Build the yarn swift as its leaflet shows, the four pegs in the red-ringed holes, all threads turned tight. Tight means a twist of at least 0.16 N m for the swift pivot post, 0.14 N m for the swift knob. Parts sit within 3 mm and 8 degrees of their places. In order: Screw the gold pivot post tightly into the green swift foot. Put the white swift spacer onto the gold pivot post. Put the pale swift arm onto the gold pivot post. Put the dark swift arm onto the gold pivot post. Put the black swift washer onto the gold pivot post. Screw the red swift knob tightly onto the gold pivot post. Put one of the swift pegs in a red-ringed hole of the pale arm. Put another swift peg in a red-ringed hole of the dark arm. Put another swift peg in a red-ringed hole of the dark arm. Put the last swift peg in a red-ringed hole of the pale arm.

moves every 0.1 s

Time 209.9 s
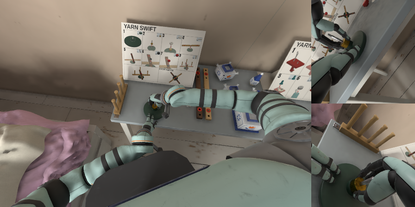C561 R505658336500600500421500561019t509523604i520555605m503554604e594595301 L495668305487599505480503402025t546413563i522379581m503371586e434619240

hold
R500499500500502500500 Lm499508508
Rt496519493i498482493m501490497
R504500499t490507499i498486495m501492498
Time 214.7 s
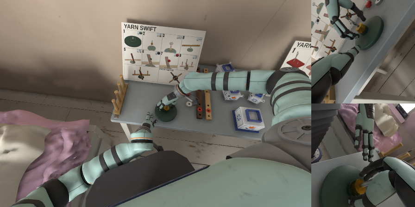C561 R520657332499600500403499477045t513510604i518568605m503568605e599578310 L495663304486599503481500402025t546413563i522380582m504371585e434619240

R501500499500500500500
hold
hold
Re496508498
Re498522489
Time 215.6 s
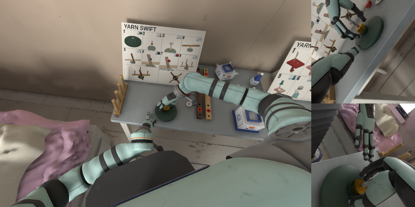C561 R520658333499600500403499476045t513510604i518568605m503568605e599593298 L495663304487599503481500402025t546413563i522379581m504371585e434619240

Re481536476
Re476536476
Re471534476
Re466531477
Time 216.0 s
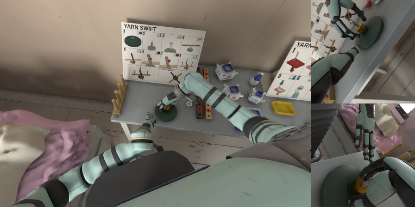C561 R520658333499600500403499476045t513510604i518568605m503568605e591608286 L495663304486599503481500402025t546413563i522379581m504371585e434619240

Re465525481
R500500499
Re489504501
hold
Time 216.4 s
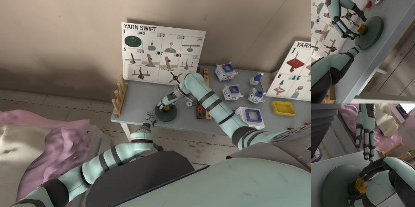C561 R520658333499600500403499477045t513510604i518568605m503568605e583615279 L495663304486599503481500402025t546413563i522379581m504371585e434619241

hold
R501499499500498500500t500501500i500499500
R501499500500488500500t500502500
R501499500501477500500t500509500i500495500m500497500
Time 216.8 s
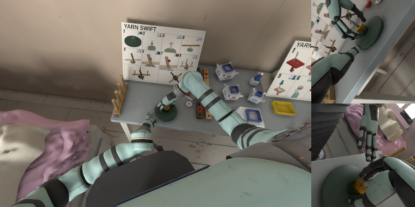C561 R520658333500600500407500464043t513512604i518567605m503568605e583614282 L495663304486599503481500402025t546413563i522379581m504371585e434619241

R501500501500468500500t500502500i500498500m500498500
R501500500500462500500t500505500i500496500m500498500
R501499501500460499500t500499500i500499500m500498500e476486534
R501498500500460499500
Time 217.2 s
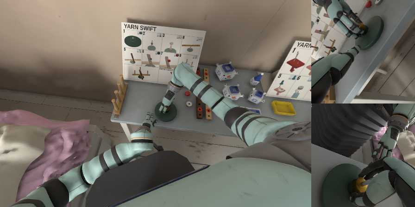C561 R520658333500600500442500419036t513516604i518563606m503565605e578609294 L495663304486599503481500402025t546413563i522379581m504371585e434619240

R500498500500460500500i500501500
R501499500500460500500
R501499500500460500500
R500499500500461500500t500502500i500498500m500497500e475484521
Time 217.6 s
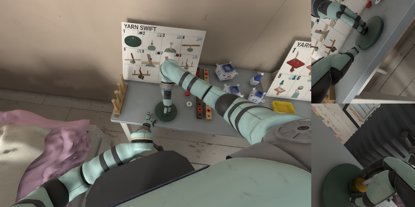C561 R520658333499600500501500400037t513515604i518564606m503564605e570603305 L495663304486599503481500402025t546413563i522379581m504371585e434619240

R500499499500466499500t500506500i500495500m500498500e480483520
R501498499500473499500t500502500i500498500e484485517
R501498500500485500500t500507499i500495499m500497500
R501499499t500499500i500501500m500499500
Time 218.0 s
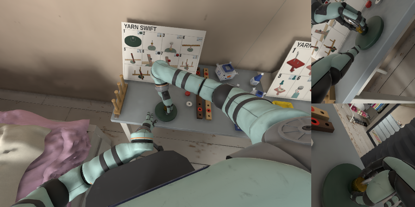C561 R520658334500600500533500406028t513520604i518560605m503561605e566597311 L495663304486599503481500402025t546413563i522379581m504371585e434619240

R501500498500499500500
Rt500500501i500501500m500498500
R501499499t500503500m500495500
Rt500504500i500499500
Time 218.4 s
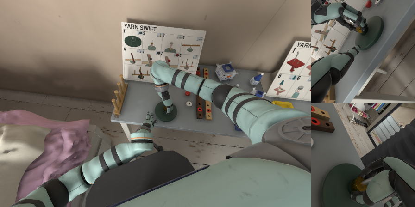C561 R520658333500600500534500406027t513520604i518561605m503558605e566597311 L495663304486599503481500402025t546413563i522379581m504371585e434619240

Rt500505500m500495500
Rt500504500m500501500
Rt500504500m500501500
Rt500504499i500496499m500497499
Rt501513496i499490498m500492498
Rt502517494i499487497m500491497
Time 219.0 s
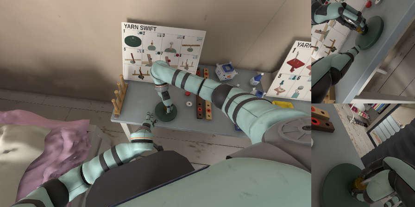C561 R520658333500600500534500406021t513524604i518558605m503557605e566597311 L495663304486599503481500402025t546413563i522379581m504371585e434619240

hold
Rt501517494m501492497
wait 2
R492499500
R483499501
R478499502t500518494i499485496m500491497
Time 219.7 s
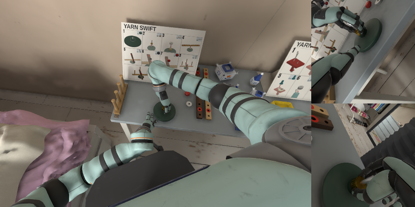C561 R516658334501600500534500406020t514526604i518559605m503556605e561597311 L495663304486599503481500402025t546413563i522379581m504371585e433619240

R477499502t500521492i499483495m500490497
R476498501t501523491i499481494m500489496
R477498501t500523491 L501500500
R479498501m501490496 L501505500
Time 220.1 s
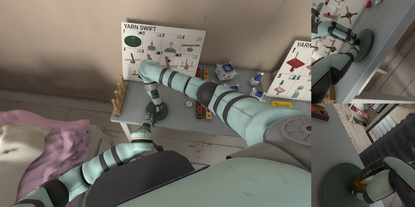C561 R507658335501600500534499406019t514526604i519559605m503556605e551596312 L495663304486599503481500402025t546413563i522379581m504371585e434619240

R481498500i498482494 L500509499
R488498499 L500509499
L501508499
L501508500
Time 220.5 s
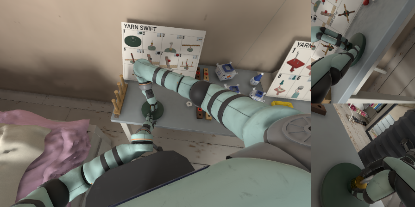C561 R502658336501600500534500406019t514526604i519559605m503556605e546595312 L495667304486599503481500402025t546413563i522379581m504371585e434619240

L501508500
Li500501501m501500500
Li501501501m501502503
Lm501503504
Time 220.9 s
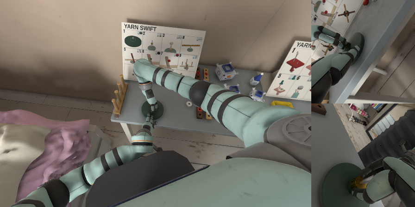C561 R502658336501600500534500406019t514525604i519559605m503555605e546595313 L495668305487599505481502402026t546413563i522378580m503369582e434619241

Li501501500
R500498499500502501500 Li501502501m502502503
R500499499500509501500 Li502501500m502502503
R501499500500515500500 Li502501501m502503504
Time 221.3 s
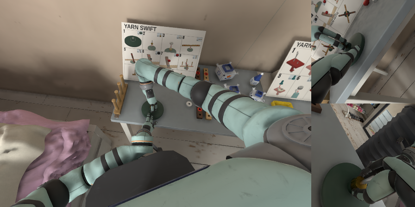C561 R502658336501600500526500403019t513525604i519558605m503556605e547596313 L495668305487599506481503402026t546413563i522379581m503370584e434619241

R501498500500512500500 Li502500499m502503505
Li501501500
Li502501499m502502503
Li501501500m503504504
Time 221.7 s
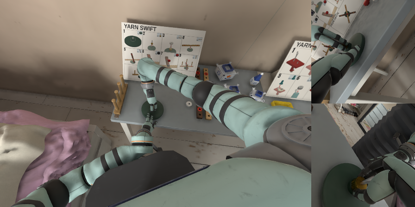C561 R502658336501600500519500402019t511526604i519558605m503557605e548596313 L495668305487599506481503402025t546413563i522380582m503370585e434619240

R500499499500501501500 Li502500498m503503503
R501499499500507501500 L500504499i502499497
R501498499500512501500 Li502499496m502504504
R501498500500509500500 Li501498495m502505505
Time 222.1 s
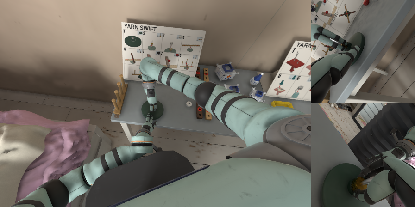C561 R502658336500600500510500400019t510525604i519558605m503557605e550596312 L495668305487599506481503402026t546413563i523378580m504369583e434619240

R501499500501504500500t506524491 Li501498495m502505506
Li500500499m502505506
Li499501503
R501499500500502500500 Li499502504m502507508
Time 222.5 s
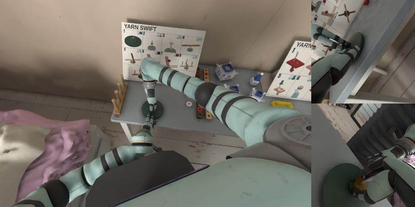C561 R502658336501600500506500400019t510526604i519558605m503557605e551597312 L495669305487599505481503402027t546413563i523378578m503369583e434619240

R501499500500506500500t507524491m501488496 Li499502503
R501499500500510501500 Li499502503m502508509
R501499500500508501500 Li499501501
Rt508524490m500489496
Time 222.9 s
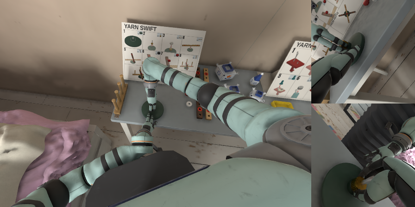C561 R502658336500600500496500400019t509526604i519558605m504556605e553597312 L495668305487599506481503402026t546413563i522379580m503370584e434619240

R502499500 Li500501502m503508509
Li500500501m503509509
R502499500500501500500t510524490 Li500502502
R502499500500506500500 Li500502502
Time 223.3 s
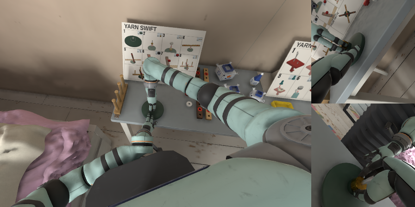C561 R503658336500600500495500400019t510526604i519558605m503556605e553597312 L495668305487599506481503402025t546413563i523379581m504370584e434619240

R502499500500509500500 Lm502509509
R502499499501506500500
R502499499501503500500
L500504499m503509510
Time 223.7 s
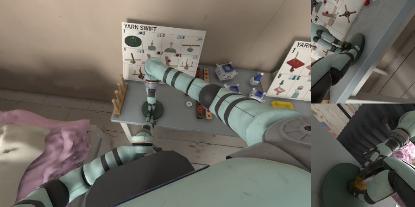C561 R502658336501600500488501401018t509526604i519558605m503555605e555598311 L495668305487599506481503402025t546413563i523379581m504371585e434619240

Rt512524490
hold
R503499500500505500500 Li499501502
R503499500500510501500 Lm502510510
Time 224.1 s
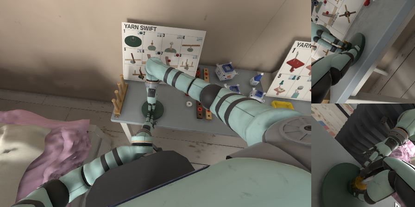C561 R503658336500600500483500401018t509526604i519558605m503555605e556598311 L495668305487599506481504402025t546413563i523379581m504370585e434619240

hold
R502499500500503500500t514524489i497482494 Li499501501
Lm502510509
hold
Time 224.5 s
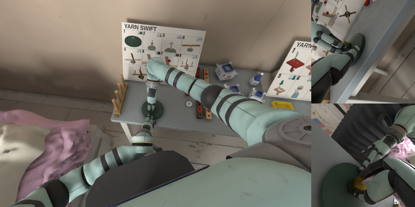C561 R502658336500600500479500402019t509526604i518558605m503555605e557599311 L495668305487599506481504402024t546413563i522380583m504371586e434619241

Rt515528487i498480493m500489496 Lm503509508
R503499500500504500500t515530485i499478492m500488495
R505499499500508500500t513531485m500490496 Li500500499m502509509
R505499499500509500500i501477492m501495498 Lm501510510
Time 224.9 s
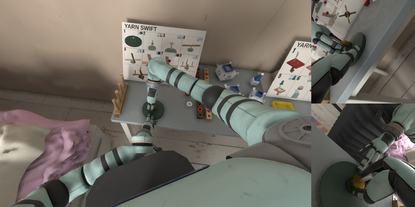C561 R502658336500600500472500404015t513527604i517558605m503549603e558599310 L496668305487599506480504402024t546413563i522380583m505371585e434619240

R505499499500508500500t511530484i500477491m501497498 Li500500499
Ri499476491 Li500500499
Li500500498
Rt509528485i503478492m500497499 Li500500498
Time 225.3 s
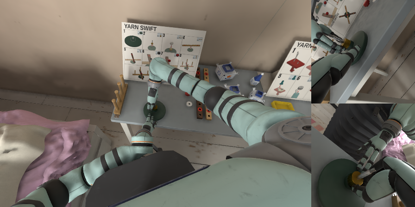C561 R503658336500600500467500405008t519530602i513555604m504546601e559600309 L496668304487599506480504402024t546413563i523381583m506371585e434619240

Rt504527486m500495499 L499505499496499502500i499499497
Rt498526487i503483493 L499505499i499499497m498509509
Rt498520490i501489496m500495499 Li499499496m498509510
Rt499519491 Li499498495m497509510
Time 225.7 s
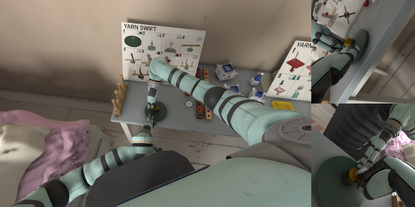C561 R503658336500600500467500406000t516541600i516547603m504541601e559600309 L495668304487599506480504402025t546413563i522379581m507370585e434619240

R502499497t499508497i501494498m500504502 Li500498494m497510510
Rt497487503i501507501m500515504 Li500500498m496511510
Rt496473505i501517502m500519504 Li500501502
Rt497474504i501518502m500519502 Li500501504m495511511
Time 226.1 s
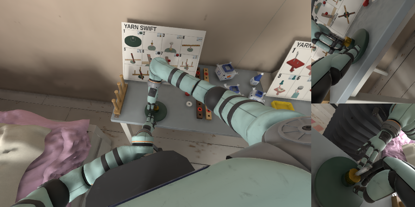C561 R503658336500600500467500406011t514531603i517554604m503554604e560600310 L495668305487599506480503402025t546413563i522379578m507370584e434619240

Ri501515501m500512501 Li500501503m494511511
Ri501506500 Li500502503m494511511
Ri500501500 Li500501501m494511511
Li501501502
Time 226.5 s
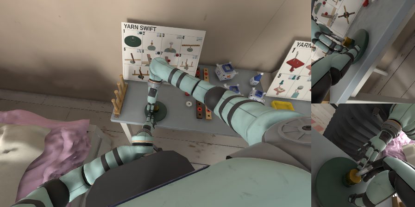C561 R503658336500600500467500406040t513514605i518567605m503565605e560600310 L495668305487599506480503402025t546413563i522379580m506370585e434619241

Ri500498500 Lm494512511
Ri500499500 Lm493512511
hold
Li501500500m493512511
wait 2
R501490499 L498497496
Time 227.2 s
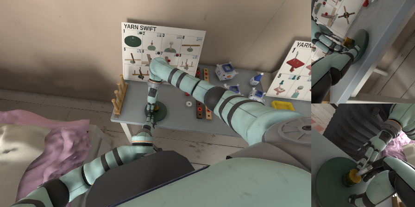C561 R503658336500600500467500406040t513513605i518566605m503565605e559600310 L495668305487599506479503402025t546413563i522379581m504371585e434619241

R501480499 L497489492m493512511
R501473499 L497488485i500501501m497510509e492500493
R501468499 L497489477m501500501
R502468499 L493489472499498500500m505493495
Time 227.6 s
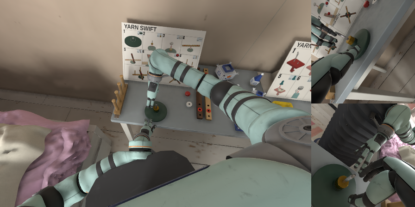C561 R502645336500600501467501406040t513513605i518566605m503565605e564596312 L493663296486599503481501402020t546413563i523380582m499381595e432620235

R502470498 L487489472499496500500m505492493
R501476499 L478490490499491501500t501500500
R501483500 L472492509500487501500m502496496
R502491500 L481495510500491501500m501496496e492498502
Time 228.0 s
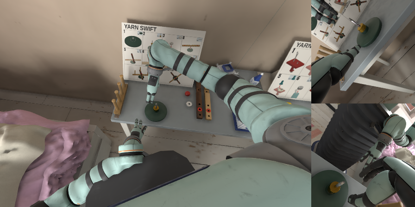C561 R503636336500600500467500406040t513513605i518566605m503565605e567591316 L483659294486599501495500400024t547413563i523380582m503373588e428621227

hold
Lm500498497
hold
hold
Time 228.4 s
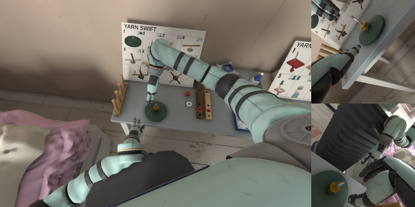C561 R503636336500600500467500406040t513513605i518566605m503565605e567591316 L482659295486599501496500400024t547413563i523380582m504372587e428621228

L501500500m500499498
Rt500499500i500501500
Rt500494501i499507501m500492497
Rt500486501i497515501m501478483
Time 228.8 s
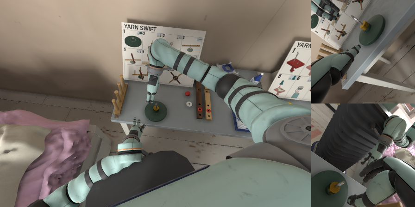C561 R503636336500600500467500406044t513509605i517570606m504560603e567591316 L482659295486599501496500400024t547413563i523380582m504373588e428621228

Rt500481499i496519499m501473467
Rt500483498i496515498m501483467
Ri498508498m500493476
Ri499503499m501498489
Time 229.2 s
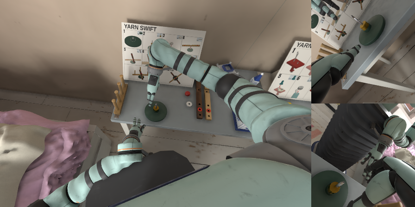C561 R503636336500600500467500406059t512491604i513588604m505537566e567591316 L482659295486599501496500400024t547413563i523380582m504373588e428621228

Rm501499495
hold
R503499499500503501500t500509501i499494501m500500499 L492498499500496500500
R507500500498508501500t500515501i499489501 L474495498500489500500
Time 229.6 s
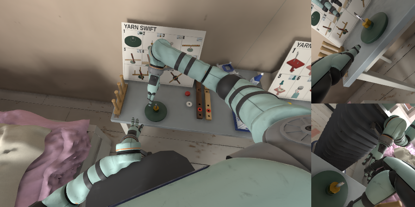C561 R503636336500600499464499407053t513495604i513585605m505536563e568591315 L479658295486599500501500400024t547413563i523380582m504373588e427621227

R511502501496512501500t500514501i500489501 L462494493500485500500
R514503501494515502500t500511500i500488500 L458494486500484500500e483498475
R515502501494516503500t500503500i500496500 L457493482500483501500e482497473
R515503501494517502500t501514499i501485500m500500498 L457491480500483501500e485496472
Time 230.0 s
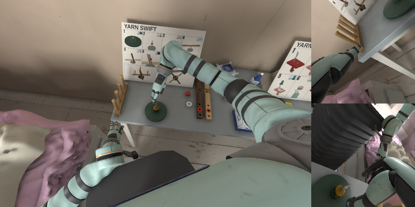C561 R509637337496600491443490418035t513507605i512573605m505536563e575593312 L460655289487599496526500403024t547413563i523380582m504373588e422621215

R516504501494517502500t500504500i500497500m500500499 L458492483500484501500e487495474
R516503501494517502500t500499500 L461495487500485501500e489495480
R515503501493517502500t500498500i500502500m500500501 L467499492500487501500e490495487
R515504501493517502500 L475503496500490502500e492496494
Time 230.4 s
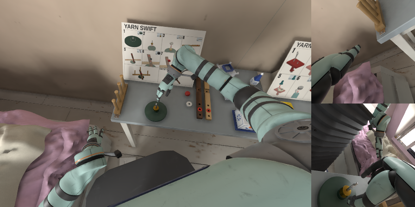C561 R514638337490598484426482435030t513510605i513569605m505536562e583596307 L445654284489599494544500410024t547413563i523380582m504373588e418619205

R516504501494517502500t500501500i500499500 L485503498500494502500
R516503500494517503500 L495501499
R516503500494517503500
R515503501494517502500 L501499499500500500500
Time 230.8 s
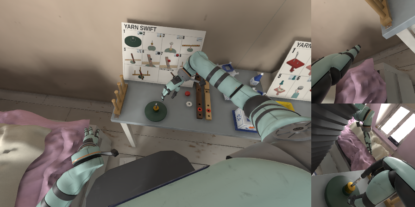C561 R520640337482596478413474459029t513511605i513568605m505536562e591598300 L440655284488599493548500412024t547413563i523380582m504373588e417619204

R515503501494517502500
R515503501494517502500e507508486
R516504500494517502500 L502500500
R516504500494517502500
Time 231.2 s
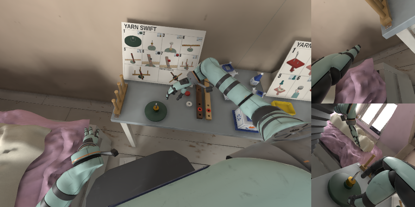C561 R527642338472593475406468489029t513511605i513568605m505536562e597601292 L440655284488599493548500412024t547413563i523380582m504373588e417619204

R515503501494517502500
R515504500494517503500 L501499499
R515504500494517503500
R515503500494517502500
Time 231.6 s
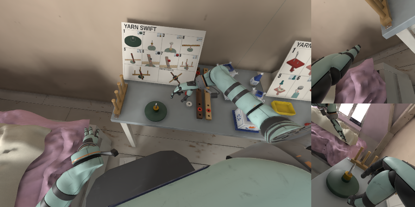C561 R533643339462589475408465518029t513511605i513568605m505536562e602602283 L440655284488599493548500412024t547413563i523380582m504373588e417619204

R516503500494517502500
R516504500494517502500
R515504500494517502500
R515504500494517502500
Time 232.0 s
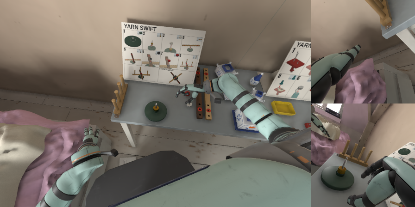C561 R539645339453585478417466545029t513511605i513568605m505536562e606603274 L440655284488599493548500412024t547413563i523380582m504373588e417619204

R515504500494517503500
R515504500494517503500
R515504500494517502500
R515503500494517502500
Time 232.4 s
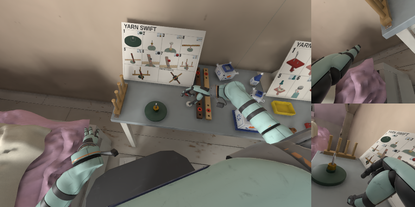C561 R545646340445582484434469568029t513511605i513568605m505536562e609604266 L440655284488599493548500412024t547413563i523380582m504373588e417619204

R515503500494517502500
R516504500494517502500
R515504499494517502500
R515504500494517502500
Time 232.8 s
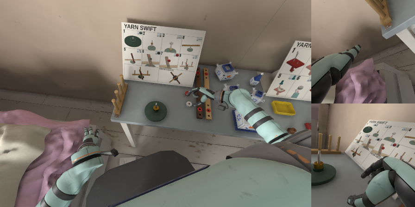C561 R551648340439579490452474584029t513511605i513568605m505536562e611603258 L440655284488599493548500412024t547413563i523380582m504373588e417619204

R515504500494517502500
R515504500494517502500
R515504500494517503500
R515504499494517503500
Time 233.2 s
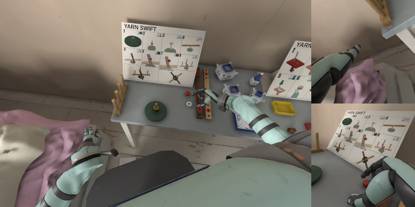C561 R557649341435576499477481595029t513511605i513568605m505536562e613602252 L440655284488599493548500412024t547413563i523380582m504373588e417619204

R514504499494517502500
R513506500494517502500
R511509501494517502500e496504495
R506513502494516502500
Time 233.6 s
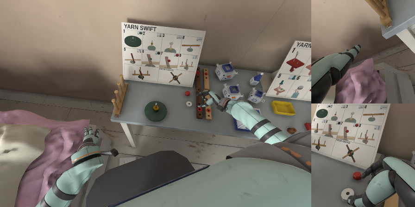C561 R562653342434574511506492599029t513511605i513568605m505536562e615600248 L440655284488599493548500412024t547413563i523380582m504373588e417619204

R500516502495513501500
R494518502497507500500
R493514502
R496507501500501500500
